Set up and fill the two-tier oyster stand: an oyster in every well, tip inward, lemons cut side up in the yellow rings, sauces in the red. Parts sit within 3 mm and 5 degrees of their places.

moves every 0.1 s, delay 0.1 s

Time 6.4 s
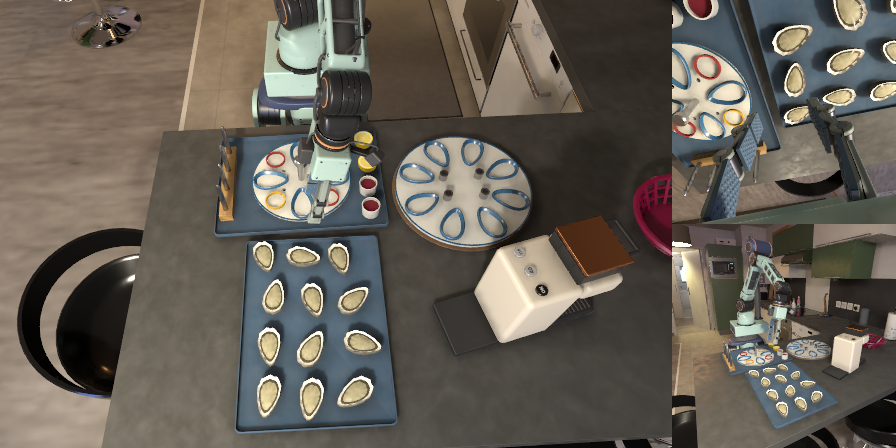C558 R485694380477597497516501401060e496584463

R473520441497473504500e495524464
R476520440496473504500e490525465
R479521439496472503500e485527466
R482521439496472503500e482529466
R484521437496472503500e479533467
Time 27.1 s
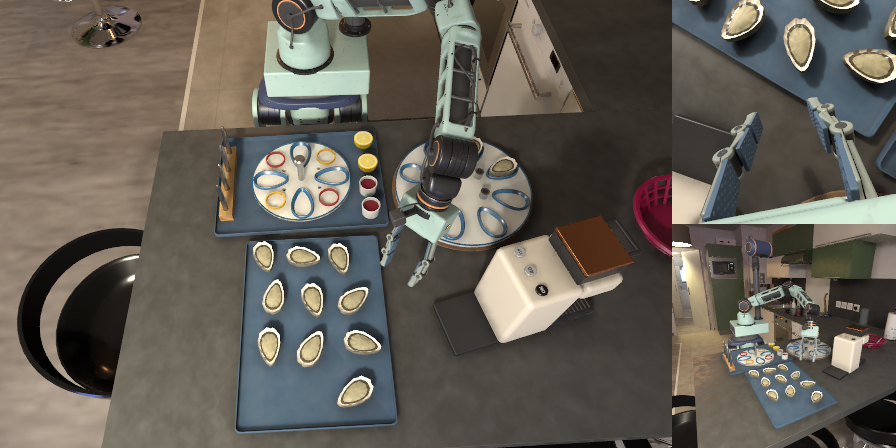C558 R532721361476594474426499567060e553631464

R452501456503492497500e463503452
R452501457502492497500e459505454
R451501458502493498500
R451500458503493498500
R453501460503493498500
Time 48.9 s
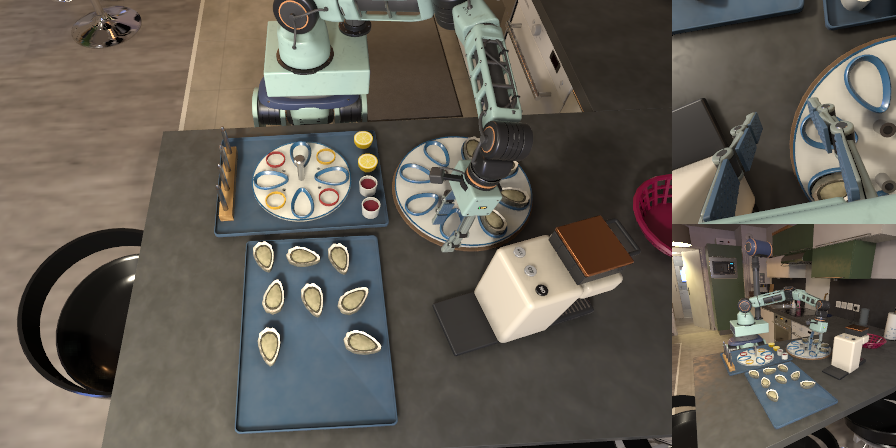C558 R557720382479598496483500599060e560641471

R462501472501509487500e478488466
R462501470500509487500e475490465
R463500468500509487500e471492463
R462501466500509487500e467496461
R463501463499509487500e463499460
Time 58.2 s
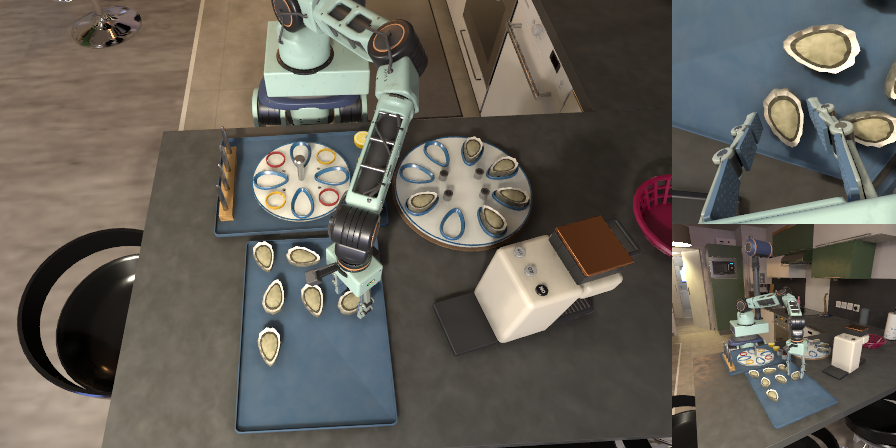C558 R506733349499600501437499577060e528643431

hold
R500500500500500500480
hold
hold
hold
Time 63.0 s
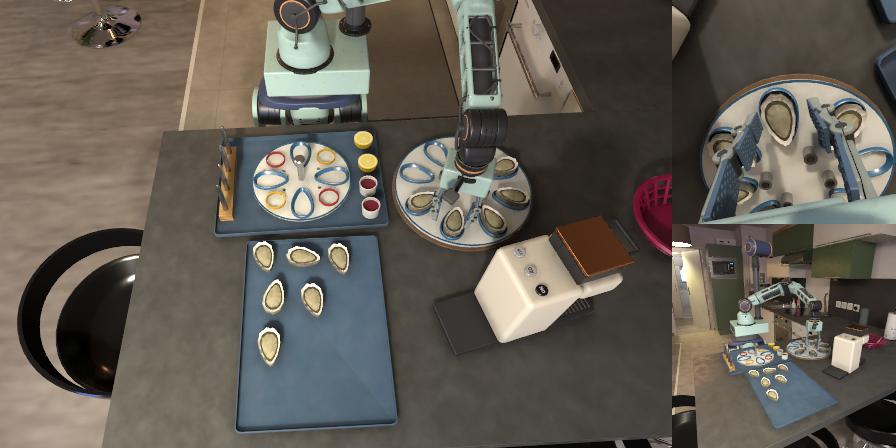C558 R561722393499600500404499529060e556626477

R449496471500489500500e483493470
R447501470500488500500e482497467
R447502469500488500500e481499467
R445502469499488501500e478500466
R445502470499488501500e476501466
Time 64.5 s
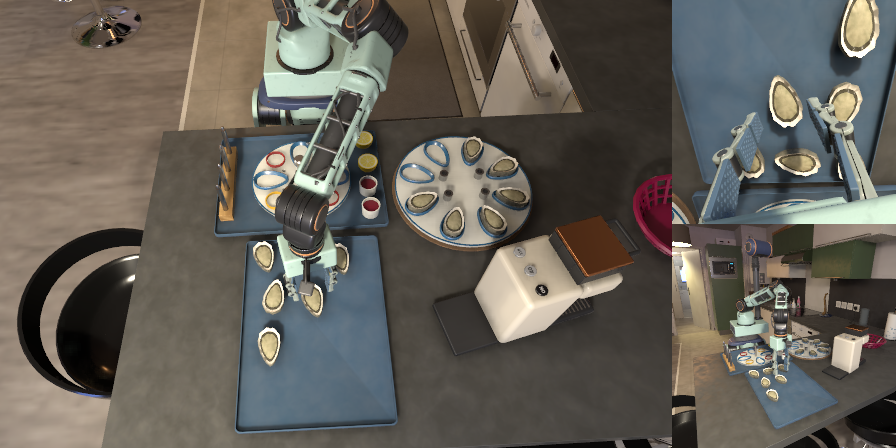C558 R484723350499600500404499471060e517629430

hold
hold
R501510503500498500500
R501520507
R500524505501499500500
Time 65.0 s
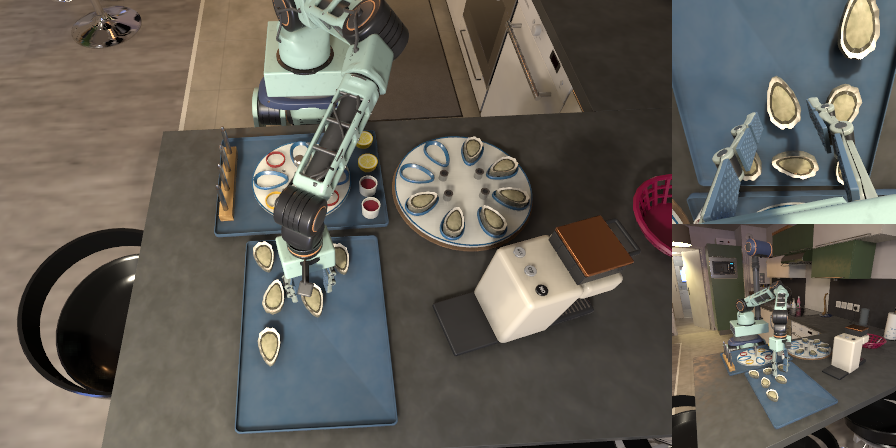C558 R484726351499600500405499469060e517630429

R500521502
R500514500
R500507500
hold
hold
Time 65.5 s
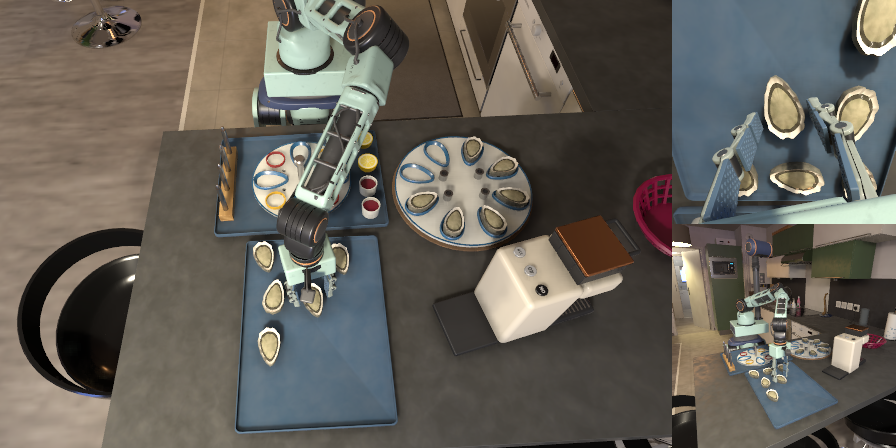C558 R484734352499600501405500469060e517633428

R500500500500500500480
hold
hold
hold
hold
hold
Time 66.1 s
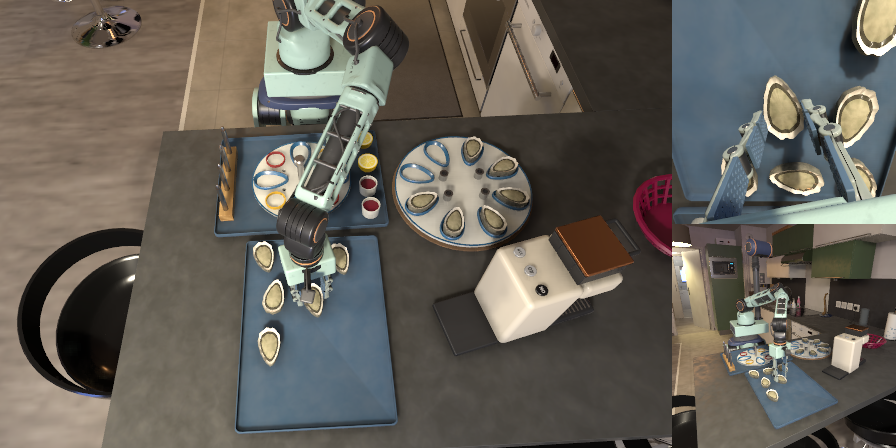C558 R484734352499600501405500469044e517633428

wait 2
R501487501
R503473504
R512465516500499500500e514475519
R523466531e526470530
R534476543500498500500e532468540
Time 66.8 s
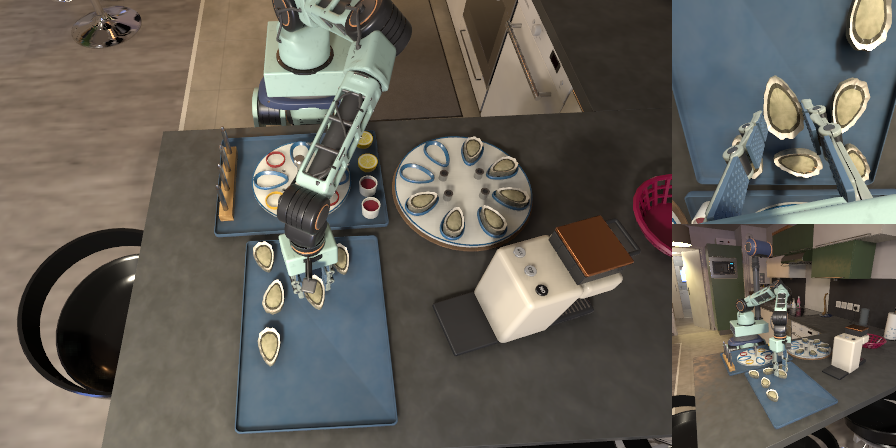C558 R486725355500600500405500468043e520627432

R539489550e532471544
R541498554501498501500e530475547
R542500554502498501500e526479547
R542501555502498500500e522481548
R542501555501498500500e519482550
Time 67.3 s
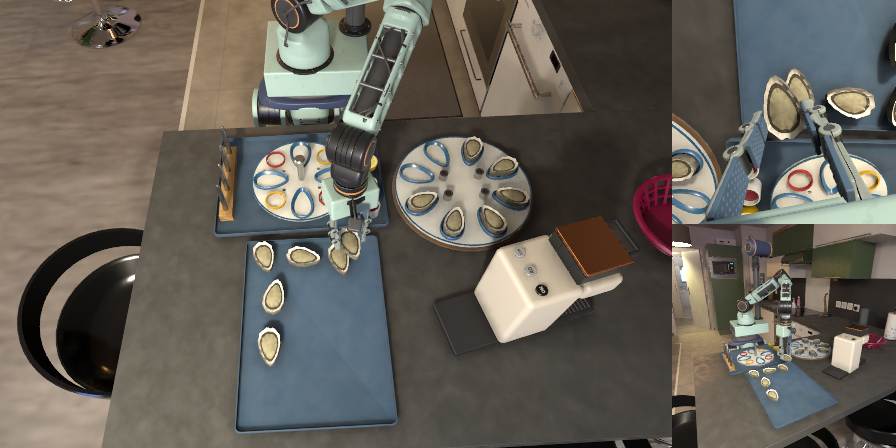C558 R507718381499600500406499465043e536611457

R542501555501498500500e516483551
R542501555501498500500e512486551
R542501555501498500500e509488551
R542501554501498500500e505490550
R543501555501498499500e502491550
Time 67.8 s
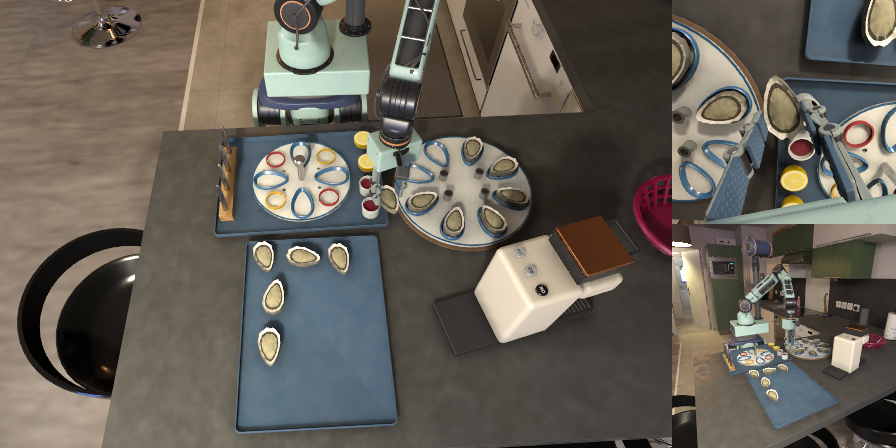C558 R529719411499600500408499462043e543603485

R542501555501498499500e500494549
R541501554501498500500e498496547
R541502554501498500500e496499545
R538504550501498500500e496501539
R534507544e494499527
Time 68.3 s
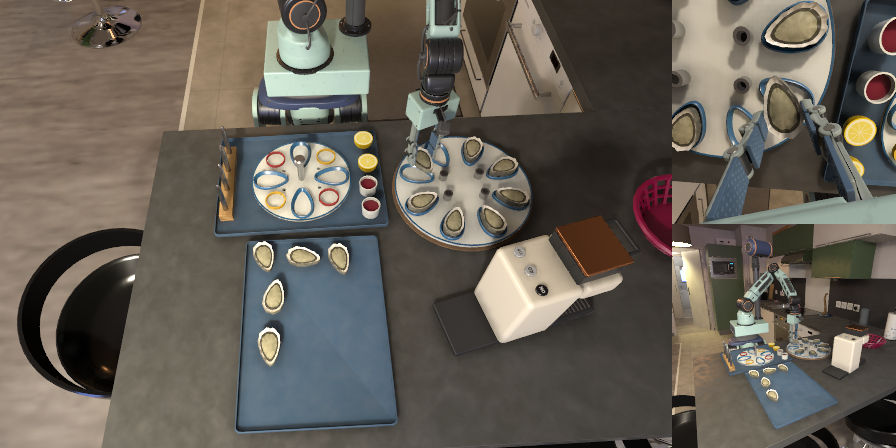C558 R552720440499600500409499458043e543600513

R525512532501499499500e495497510
R514514518501499499500e499500501
R506509507
R502503502
hold
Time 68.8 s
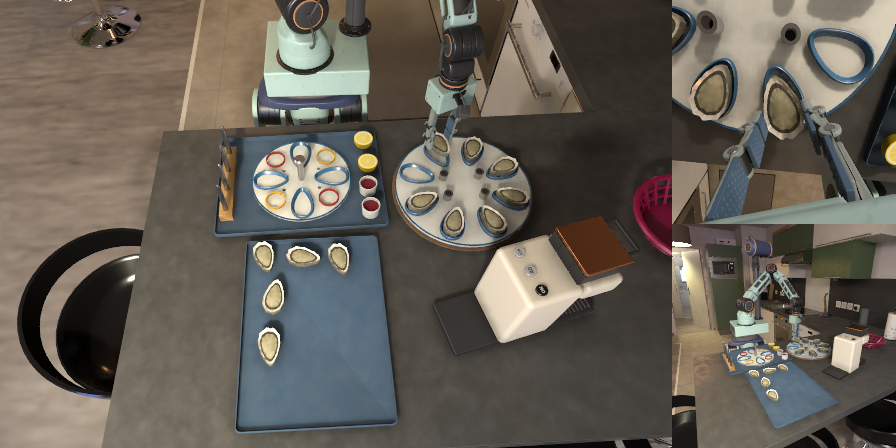C558 R563725455499600500410499457043e542600520

hold
R500505498
R499511497500499500500
R499514497
R500512498
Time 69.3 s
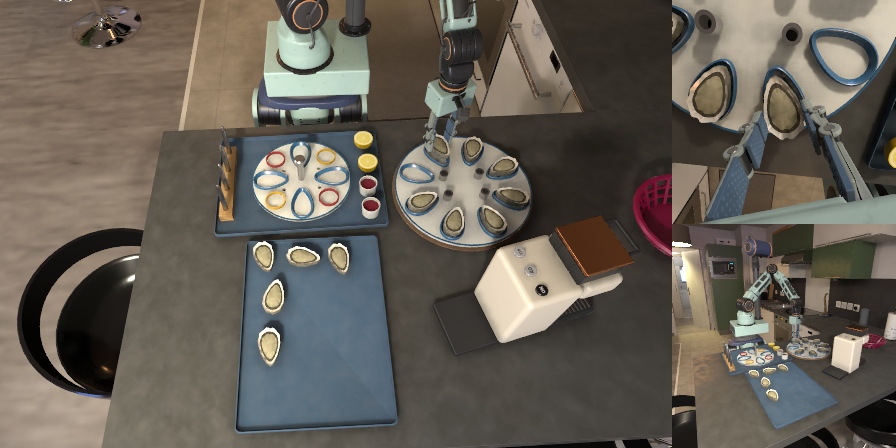C558 R563727454499600501410500456043e543601519

R500507499
hold
hold
R500501500500500500512
hold
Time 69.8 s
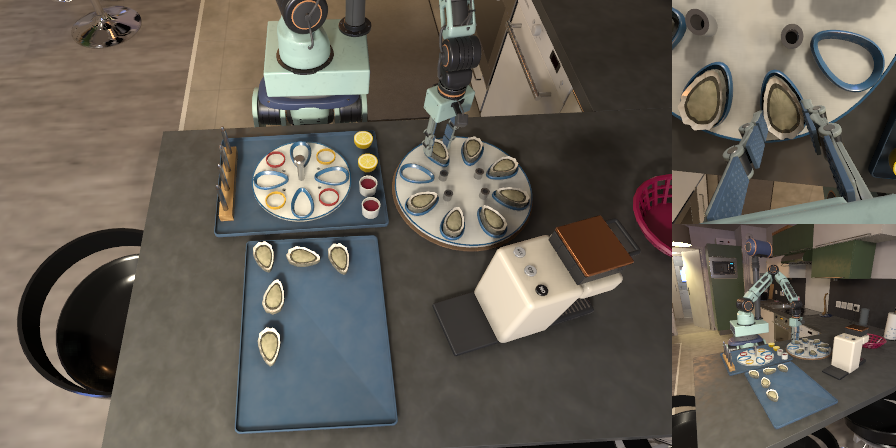C558 R563730454499600501410499456043e545602517

hold
hold
hold
hold
R500487500
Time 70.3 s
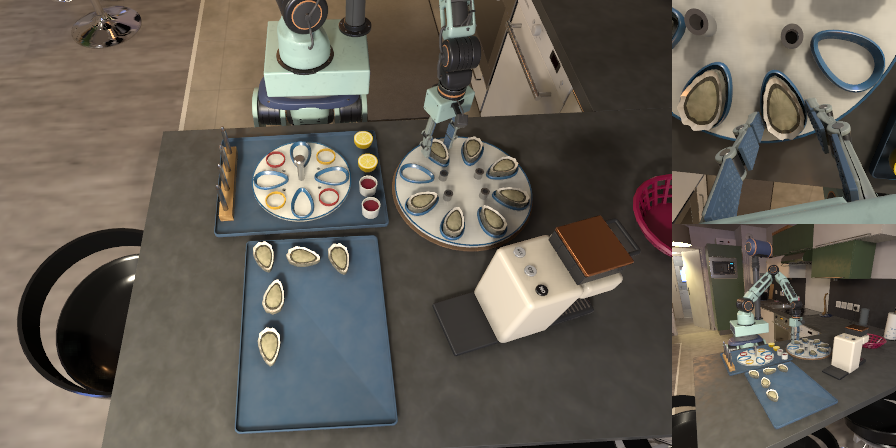C558 R563731454499600501410499456056e545603517

R500474501
R500470501
R500475500e482483500
R500485500
hold
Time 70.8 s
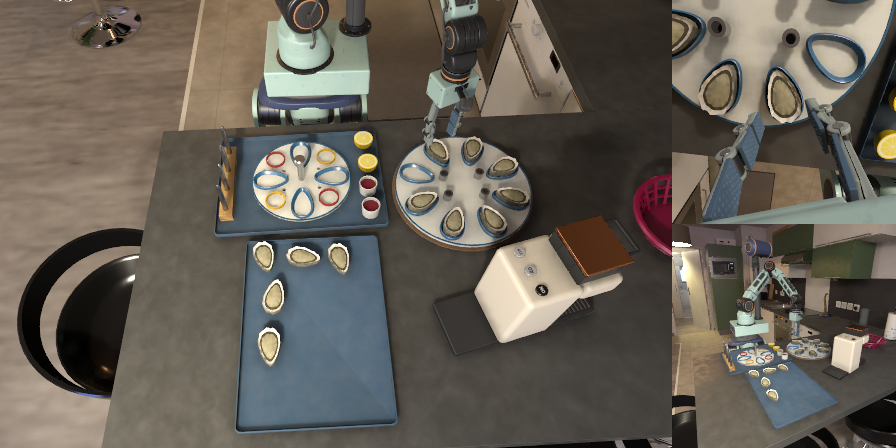C558 R563719454499600500410500456056e537596519

hold
hold
hold
Re495495493
Re491490486
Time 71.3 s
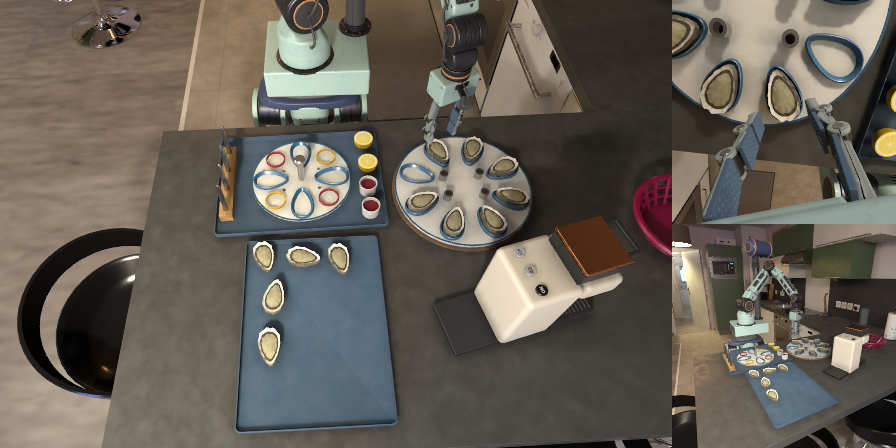C558 R563718454499600500410499456056e536595519

Re491490487
hold
R500500500
hold
hold
B496501501
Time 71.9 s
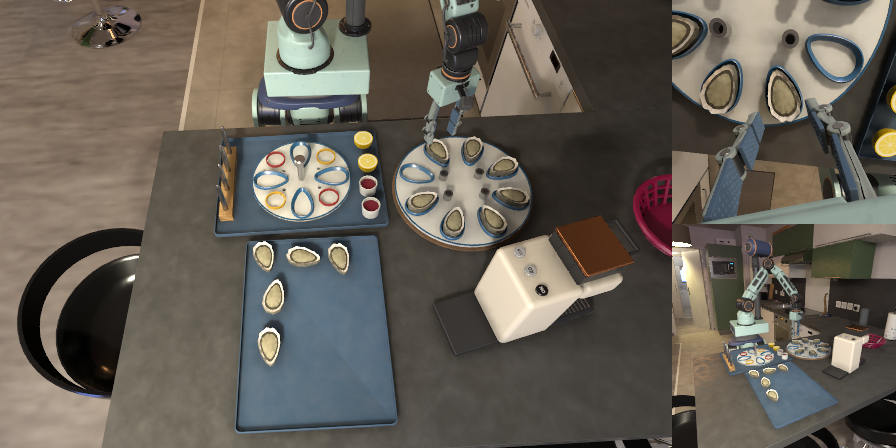C558 R563718454499600500410499456056e533591514

B484504502
B468508504
B456511505
B452511506
B456510505
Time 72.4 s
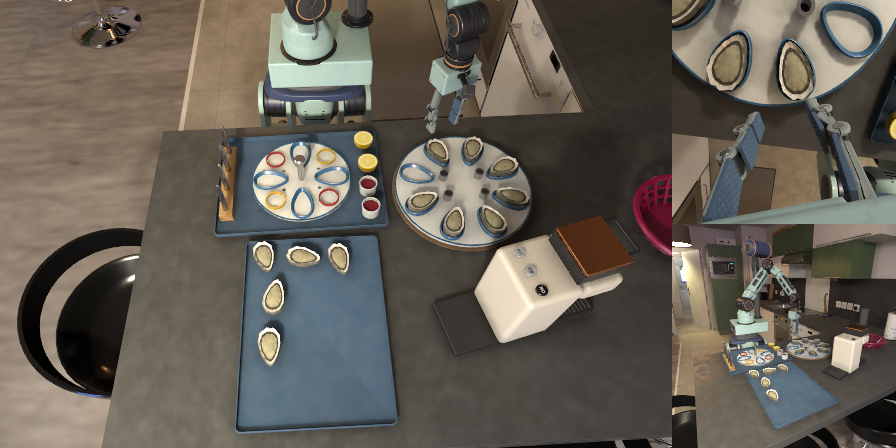C558 R566718467499600501411500455056e536591526

B468508504
B484504502
hold
hold
hold
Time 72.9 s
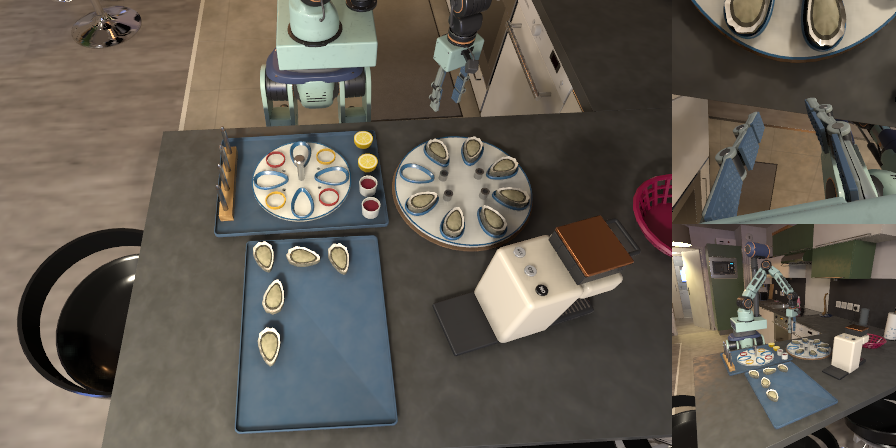C558 R570718482499600500411499454056e539592542

hold
hold
hold
R490500491
R479501481500501500504
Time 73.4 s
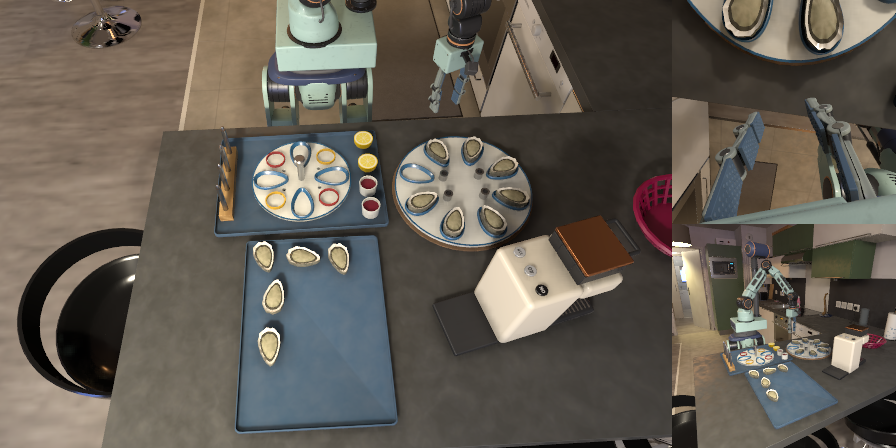C558 R569718481499600500411499454056e538592541

R467502469
R459502461500501500500
R453502457500502500500e498498468
R451501455499502500500e499501467
R450502454
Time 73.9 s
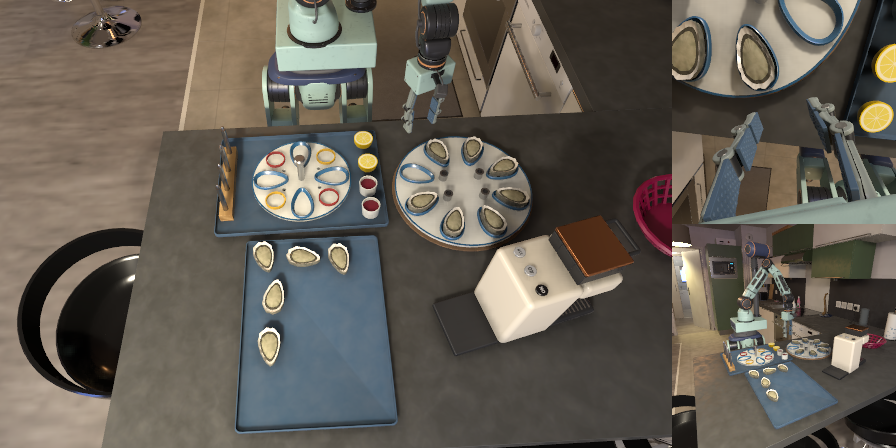C558 R548719462500600501410500456060e537590528

R450502455499501501500
R450502454499502501500
R451502455499502501500e496509459
R451502455499502501500e495512459
R451502455e492513458
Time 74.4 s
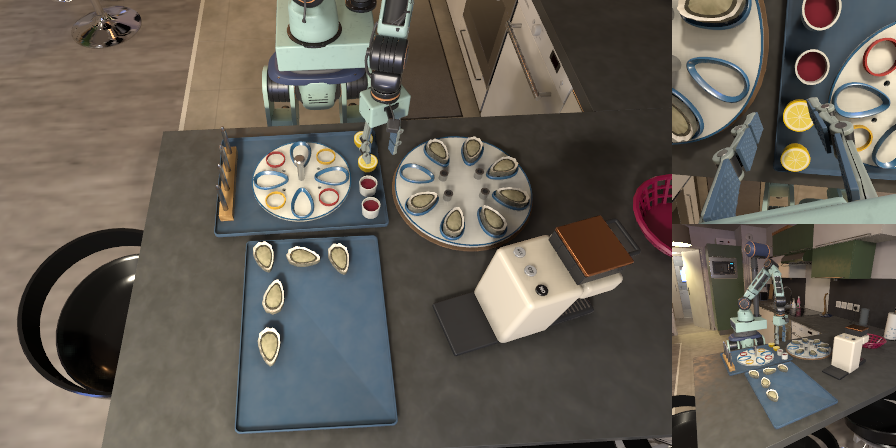C558 R522720438499600501409500458060e535592506

R450501454499502500500e489514456
R450501455e486516457
R451502455499502501500
R450502455
R451502455499501500500
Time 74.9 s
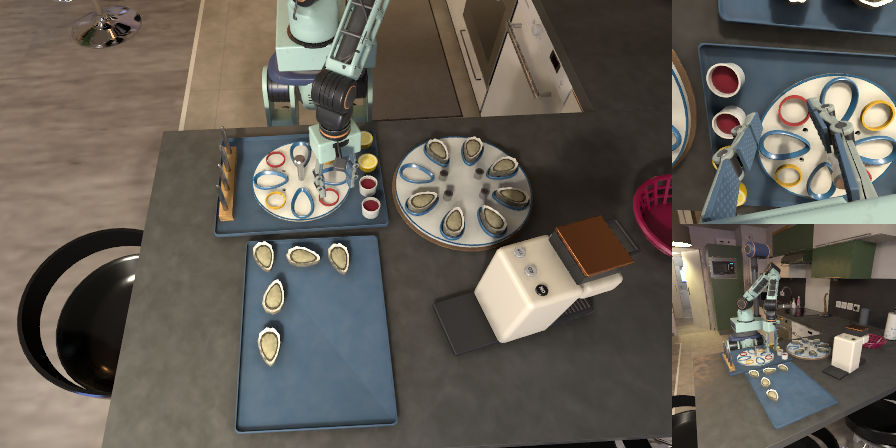C558 R495721414499600501408499462060e528601481

R451502455499502500500e474523460
R450502455e473526462
R451502455e469528464
R453502457498502500500e466528468
R456501460
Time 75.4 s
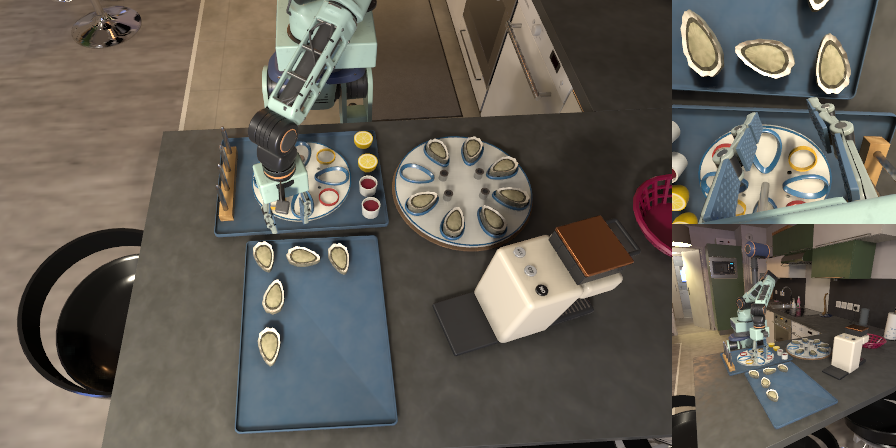C558 R468722389499600501407500464060e513614459

R467501470
R478501479499501501500
R490500489
hold
R501499500499500500500
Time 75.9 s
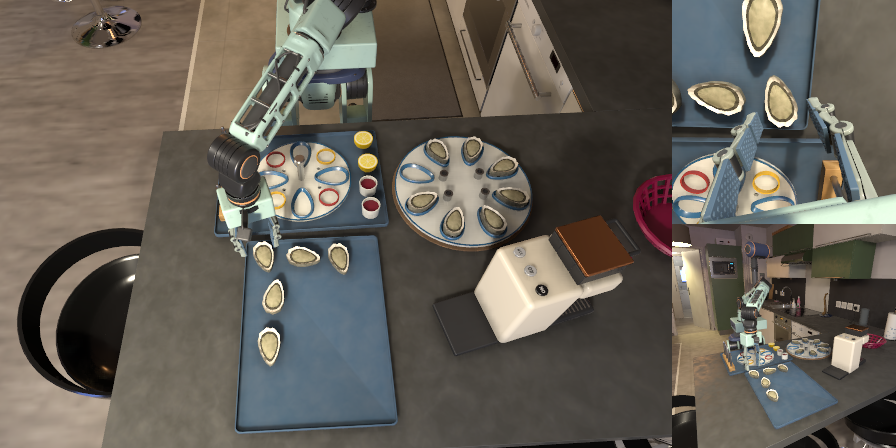C558 R455723377499600501406499466060e499625449

hold
R500500500
hold
hold
R500500499
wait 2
